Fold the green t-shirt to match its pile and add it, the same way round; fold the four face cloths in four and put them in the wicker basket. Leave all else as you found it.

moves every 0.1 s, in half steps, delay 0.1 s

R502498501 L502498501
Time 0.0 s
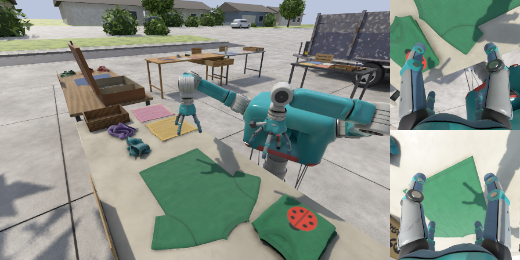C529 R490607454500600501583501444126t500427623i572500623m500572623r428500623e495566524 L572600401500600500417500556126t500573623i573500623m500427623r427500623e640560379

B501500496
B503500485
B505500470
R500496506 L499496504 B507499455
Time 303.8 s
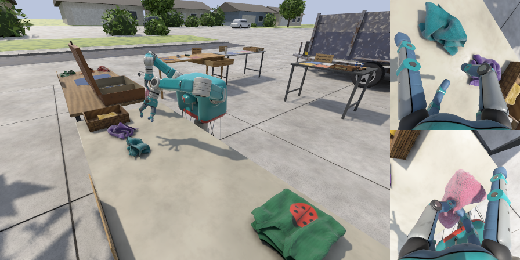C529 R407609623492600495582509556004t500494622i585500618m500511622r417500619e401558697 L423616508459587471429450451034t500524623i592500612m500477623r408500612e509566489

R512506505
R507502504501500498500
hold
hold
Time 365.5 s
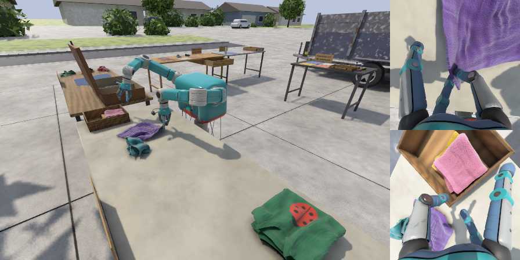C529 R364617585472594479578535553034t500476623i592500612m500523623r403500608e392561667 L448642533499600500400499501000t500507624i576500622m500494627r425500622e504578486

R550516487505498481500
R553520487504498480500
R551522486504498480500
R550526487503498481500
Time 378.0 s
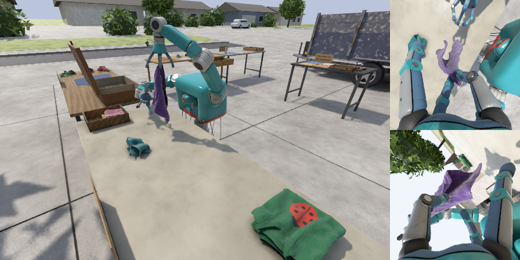C529 R421611558557500418582500557034t500476623i592500612m500523623r403500608e384618674 L449546531492599512475487596000t500506624i576500622m500494627r425500622e511536513

hold
hold
hold
hold
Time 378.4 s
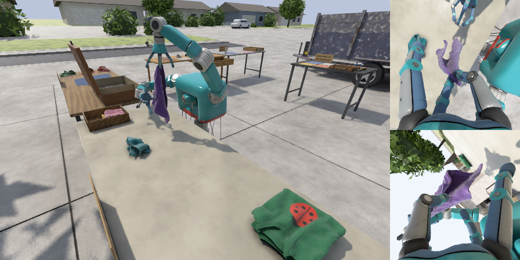C529 R421611558557500418582500557034t500476623i592500612m500523623r403500608e384618674 L449546531492599512475487596000t500506624i576500622m500494627r425500622e511536513

hold
hold
hold
hold
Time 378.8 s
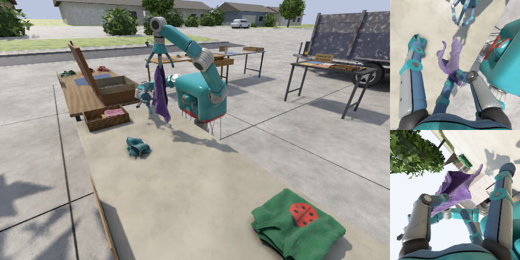C529 R421611558557500418582500557034t500476623i592500612m500523623r403500608e384618674 L449546531492599512475487596000t500506624i576500622m500494627r425500622e511536513

hold
hold
hold
hold
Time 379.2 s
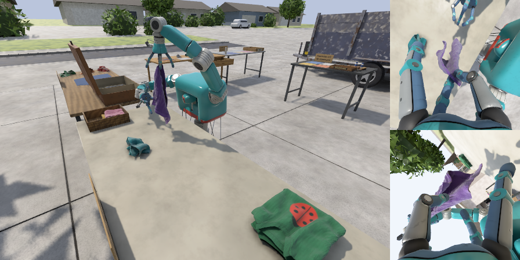C529 R421611558557500418582500557034t500476623i592500612m500523623r403500608e384618674 L449546531492599512475487596000t500506624i576500622m500494627r425500622e511536513

hold
hold
hold
hold
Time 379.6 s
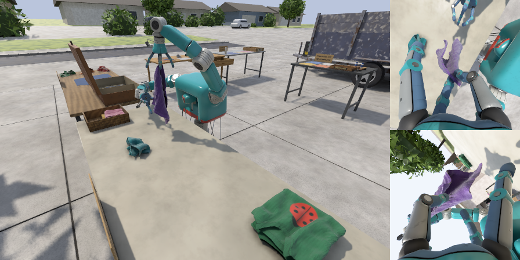C529 R421611558557500418582500557034t500476623i592500612m500523623r403500608e384618674 L449546531492599512475487596000t500506624i576500622m500494627r425500622e511536513

hold
R503496500t500498500m500502500 L503498500500504500500
R505494497 L503498500499508502500
R508490494 L502496501497512503500e507494504
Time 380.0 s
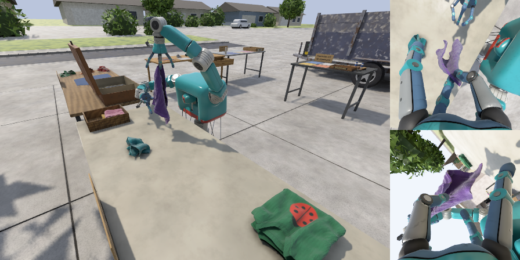C529 R421611558557500418582500557035t500476623i592500612m500524623r403500608e384617673 L449547531492599512477487596000t500506624i576500622m500494627r425500622e511536513

R511486491 L503496503496518505500
R512486489 L503496503496524505500e507494504
R512486486 L502498501496526505500
R510484488 L502496501496526505500
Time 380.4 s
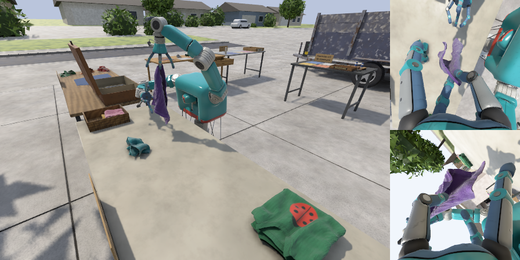C529 R423609555557500418582500557038t500474623i592500612m500525623r403500608e384616671 L449547531491599510492489599000t500506624i576500622m500494627r425500622e512535514

R510484488 L502496501496524505500
R512484486 L502498501496526505500
R513484488 L502498501496526505500
R512484489 L503496500496524505500
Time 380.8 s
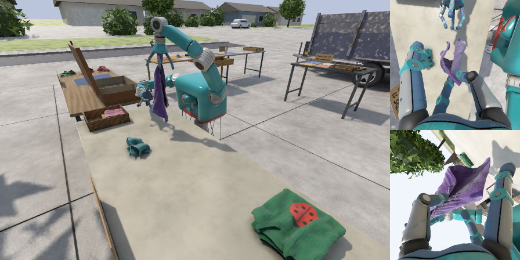C529 R425606552557500418582500557038t500474623i592500612m500525623r403500608e383613667 L449547531489599509512492599000t500506624i576500622m500494627r425500622e512535513

R511486491 L504496501496520505500
R506490492 L503496503497514503500
R505492497 L502498501499510502500
hold
